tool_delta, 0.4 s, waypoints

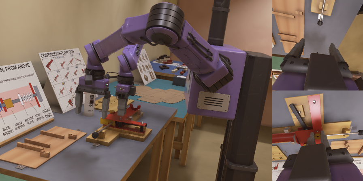R -14 397 1399, 0 100 0, -20 0 -98, 23. L -117 347 1174, 1 100 1, 96 0 -28, 87. Base. Camera 492, 2 21 98, 99 -12 0

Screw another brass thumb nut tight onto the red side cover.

R500500502500500500492 L500500500 B500500500
